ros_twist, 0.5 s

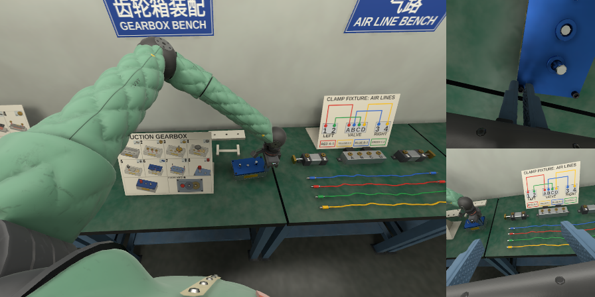R 421 -583 1372, 77 40 -50, 46 -89 1, 110. L 699 -41 889, 1 0 -100, 94 35 0, 9. Base. Head 16 47. Camera 137 16 1599, 65 19 -73, 28 -96 -1

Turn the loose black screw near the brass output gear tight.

right_twist: {linear: {x: 0.000, y: -0.001, z: -0.001}, angular: {x: 0.00, y: 0.00, z: 0.00}}
right_gripper: {position: 0.110}
left_twist: {linear: {x: 0.000, y: -0.002, z: 0.000}, angular: {x: 0.00, y: 0.00, z: 0.55}}
left_gripper: {position: 0.014}
cmd_vel: {linear: {x: 0.000, y: 0.000}, angular: {z: 0.000}}
head: {pan: 0.00, tilt: 0.00}
